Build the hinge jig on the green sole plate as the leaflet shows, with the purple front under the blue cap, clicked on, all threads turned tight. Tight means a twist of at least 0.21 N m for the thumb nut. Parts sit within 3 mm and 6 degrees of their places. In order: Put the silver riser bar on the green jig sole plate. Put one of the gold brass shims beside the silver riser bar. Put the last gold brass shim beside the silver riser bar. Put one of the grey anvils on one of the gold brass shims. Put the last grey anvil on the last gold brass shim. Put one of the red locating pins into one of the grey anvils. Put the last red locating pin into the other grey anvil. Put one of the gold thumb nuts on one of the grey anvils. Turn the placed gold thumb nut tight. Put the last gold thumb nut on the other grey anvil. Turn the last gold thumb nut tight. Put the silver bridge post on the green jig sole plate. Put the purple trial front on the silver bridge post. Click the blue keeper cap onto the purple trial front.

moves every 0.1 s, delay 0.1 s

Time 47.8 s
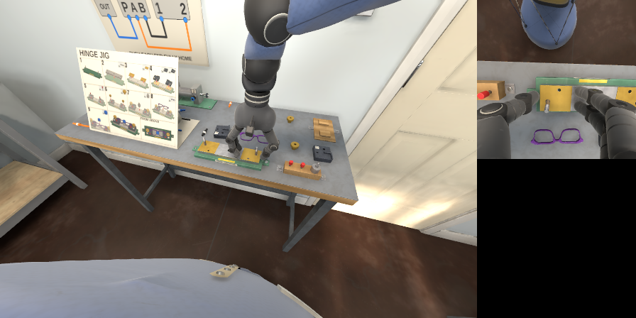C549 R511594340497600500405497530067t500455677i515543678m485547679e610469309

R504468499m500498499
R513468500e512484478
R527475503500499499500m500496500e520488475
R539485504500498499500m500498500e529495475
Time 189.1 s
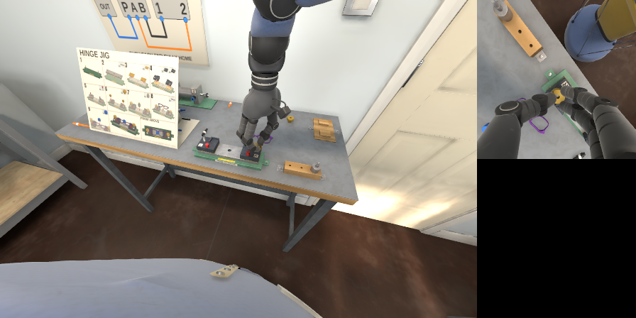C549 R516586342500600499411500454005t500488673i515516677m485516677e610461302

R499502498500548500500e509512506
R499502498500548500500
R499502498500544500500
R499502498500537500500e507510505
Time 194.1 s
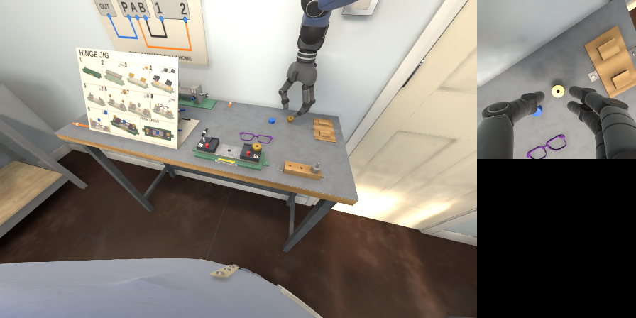C549 R558590399500600500564500423042t500467677i515532678m485531678e606463305

R499514499
R499513499
R499509499
R499507500
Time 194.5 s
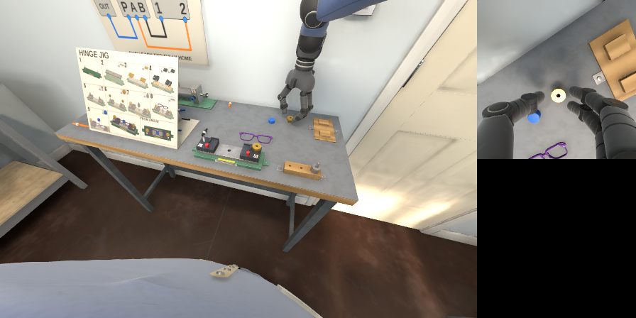C549 R557596399499600500564500423042t500467677i515532678m485531678e608466307

R499506500
R499506499
R499503499
hold
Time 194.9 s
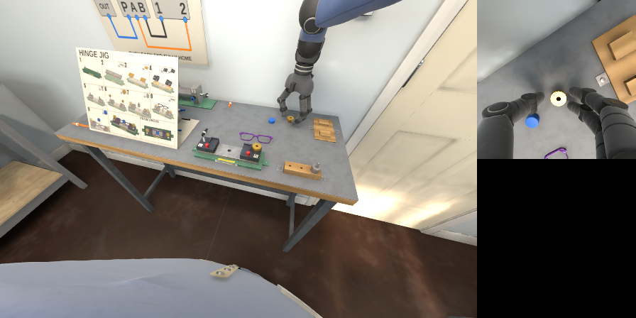C549 R558599398499600500564500423042t500467677i515532678m485531678e609468309

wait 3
Rt500505500i500494500m500496501
hold
Rt500505500i500494500m500495500
Rt500505500i500494500m500494500
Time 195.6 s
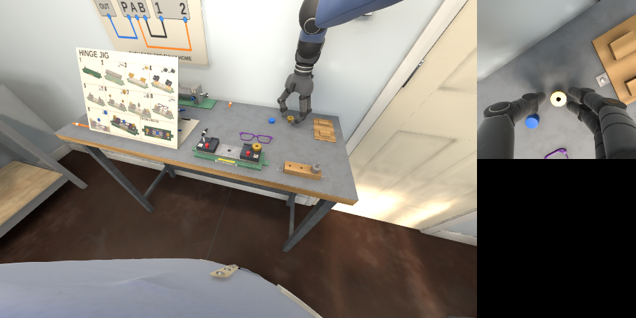C549 R558599399499600500564500423035t500471677i515528678m485529678e609468309

Rt500505500i500494500m500494500
Rt500505500i500494500m500494500
Rt500505500i500494500m500494500
Rt500505500i500494500m500494500
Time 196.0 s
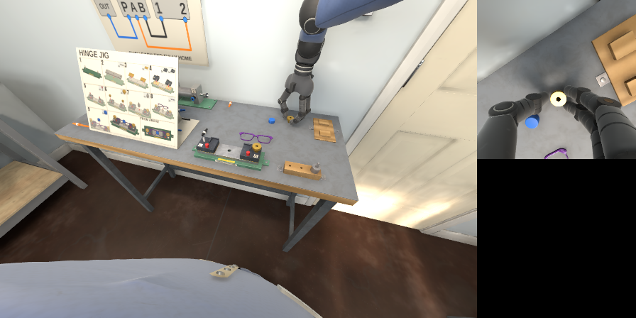C549 R558599399499600500564500423024t500476677i515522679m485523679e609468309

Rt500502499i500497499m500497499
Rt500507497i500495497m500494497
Rt500511495i500492496m500491496
Rt500512495i500491496
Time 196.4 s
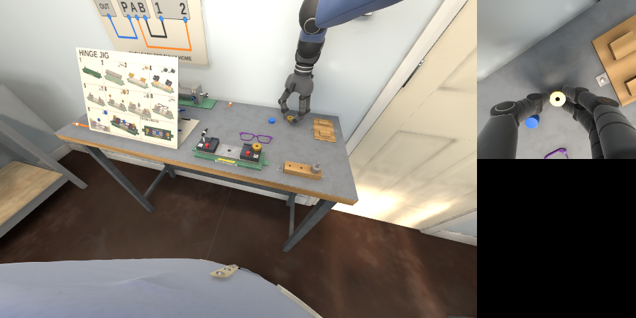C549 R558599399499600500564500423020t500478677i515520678m485521678e609468309

Rt500512496i500491497
Rm500491497
R498496500
R498493500
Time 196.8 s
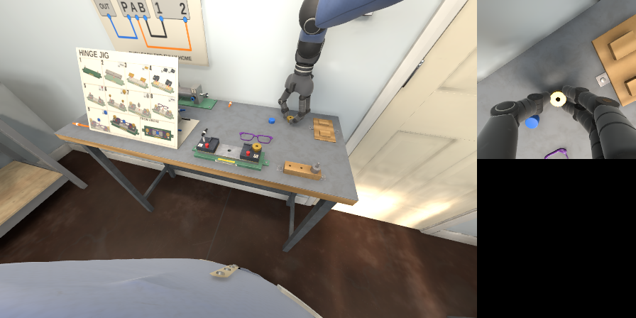C549 R558599399499600500564500423019t500479676i515519678m485520678e609468309

R499488499
R499485499
R499483499
R499483499
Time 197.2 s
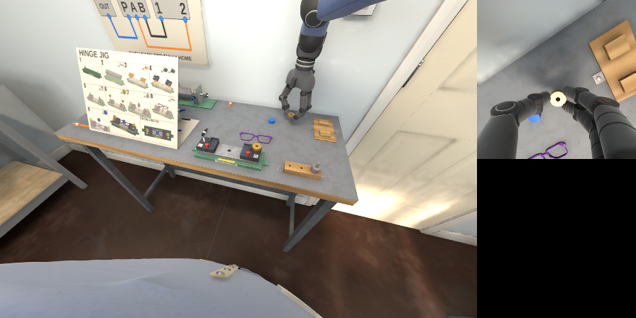C549 R557595399499600500564501423019t500479676i515519678m485520678e608466307

R499487500
hold
R498498499
hold
hold
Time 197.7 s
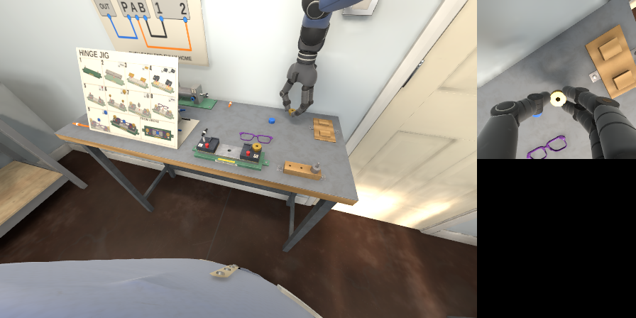C549 R558591399499600500564501423019t500479676i515519678m485520678e608464306

R498488499500499500500
R497478499500498500500e493489494
R489470494500494500500
R478470488500487500500
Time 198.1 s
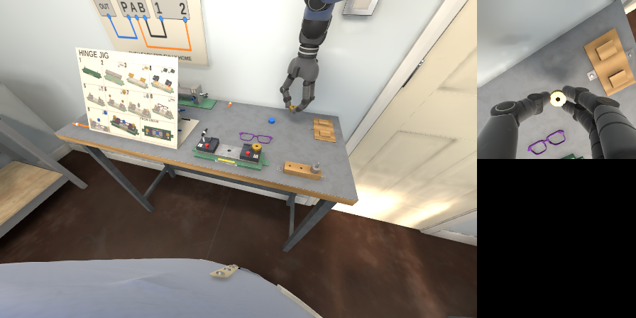C549 R557585398499600500566501424019t500479676i515519678m485520678e607461304

R465479482500479499500
R456491478500473499500
R452498476499470499500
R452499476499469500500
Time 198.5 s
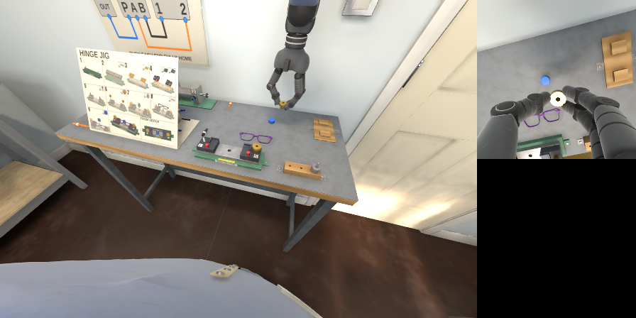C549 R541578390500600500587500451019t500479676i515519678m485520678e599453300

R451499475499469500500e474488496
R452499474500469501500e473488496
R451499474500469501500
R451499475500469500500
